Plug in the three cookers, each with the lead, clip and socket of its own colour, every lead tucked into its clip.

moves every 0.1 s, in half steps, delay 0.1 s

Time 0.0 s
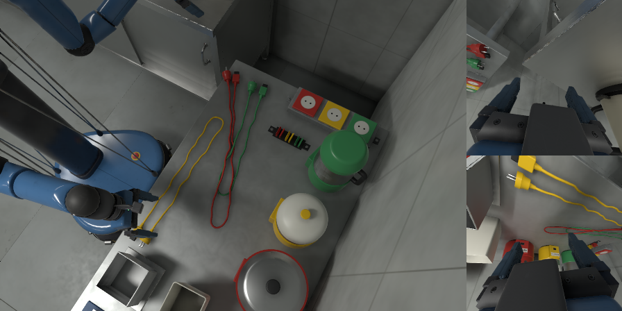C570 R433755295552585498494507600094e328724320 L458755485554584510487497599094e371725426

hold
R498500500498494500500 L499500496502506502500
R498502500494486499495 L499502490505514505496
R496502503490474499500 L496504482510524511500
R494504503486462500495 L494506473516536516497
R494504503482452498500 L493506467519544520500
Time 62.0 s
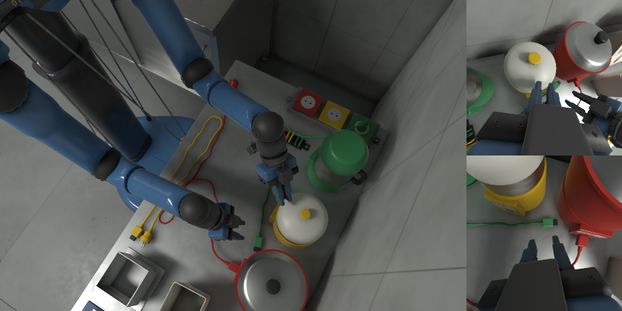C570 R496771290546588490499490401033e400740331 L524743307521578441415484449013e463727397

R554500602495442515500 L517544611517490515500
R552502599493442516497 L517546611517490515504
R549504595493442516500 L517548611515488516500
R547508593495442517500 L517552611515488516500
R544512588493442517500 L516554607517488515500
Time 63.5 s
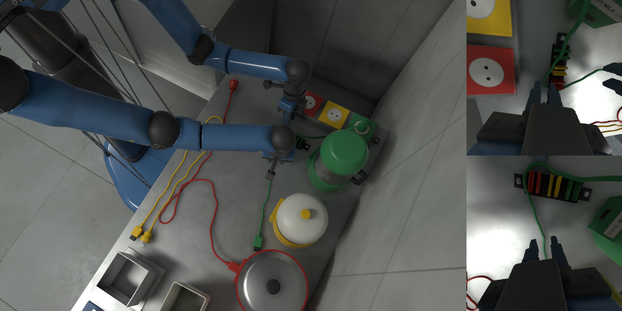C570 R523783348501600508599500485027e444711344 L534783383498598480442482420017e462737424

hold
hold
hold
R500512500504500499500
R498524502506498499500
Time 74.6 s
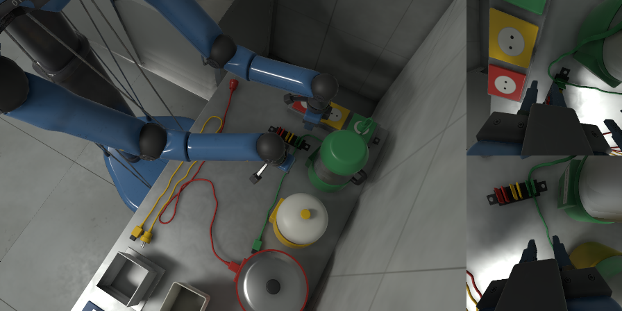C570 R526772339525597509578486438034e432723340 L551776376500600500463500407028e480724412

R457474477496554490500
R449476472498558488500
R444480469498560488500
R440482468498562490500
R438486468498562490500
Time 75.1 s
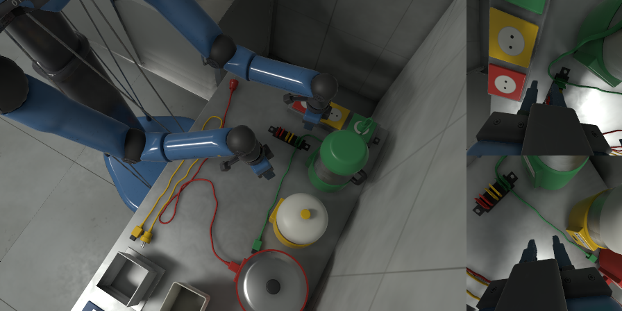C570 R513766332534594492538479410034e418733342 L551776376500600500463500407028e480724412

R433490467496560489500
R431494465496560489500
R427496466498560488500
R425498464498562488500
R423502465496562489500
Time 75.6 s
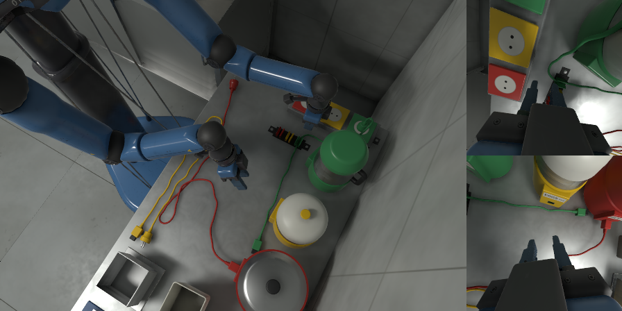C570 R492764321532589468474476407034e399742344 L551776376500600500463500407028e480724412

R423504465496560489500
R421506465496560489500
R419508463496562487500
R419510463496560487500
R417512466496560489500
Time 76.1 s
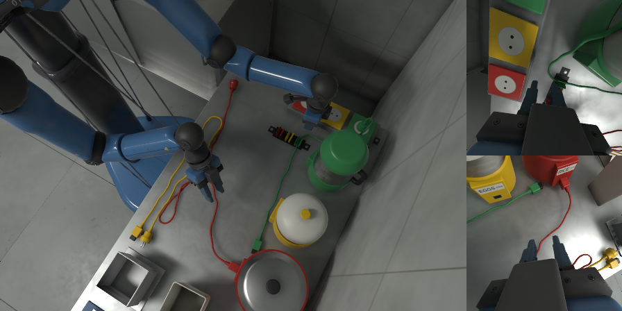C570 R472766312521585451428479434034e387744344 L551776376500600500463500407028e480724412

R417514466496560489500
R417518466496562489500
R417520468496562487500
R418520470496560489500
R418522472496560489500
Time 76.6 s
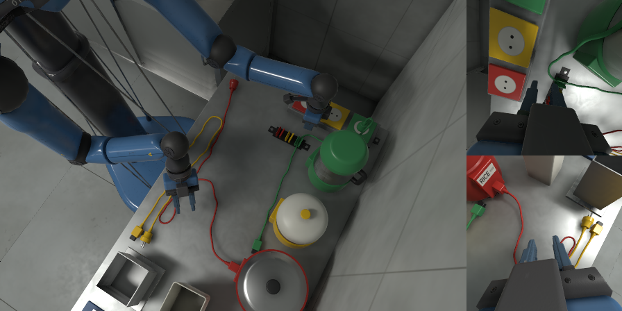C570 R447771302497582442401489490034e373746345 L551776376500600500463500407028e480724412

R420524471494562489500
R424526473494560491500
R433526477497554492500
R444522481497548494500
R459516487497536496500
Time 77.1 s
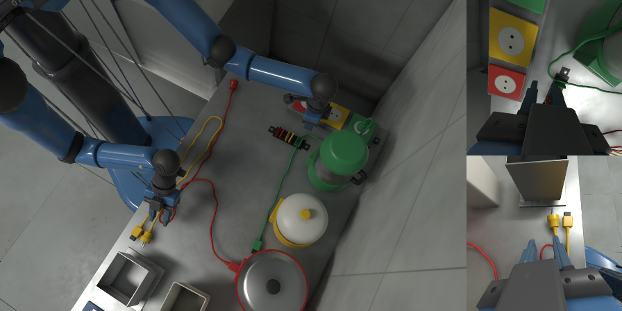C570 R429777295475581446408498539034e368746346 L551776376500600500463500407028e480724412

R472512493498524498500
R486506498500512498500
hold
R500498500
hold
hold
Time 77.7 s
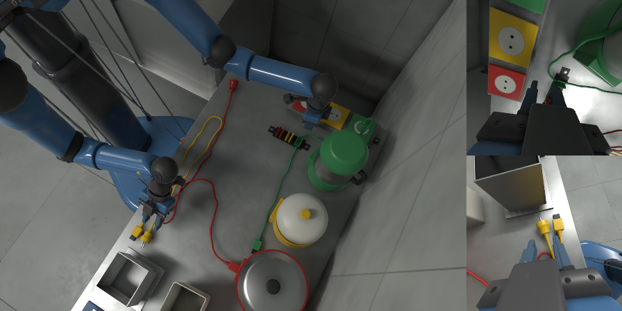C570 R424779294469581450415500553034e367745347 L551776376500600500463500407028e480724412

hold
R494518491498494500500
R486534480498488500500
R482538477500488500500
R484536478500490500500
R488532480498494500500
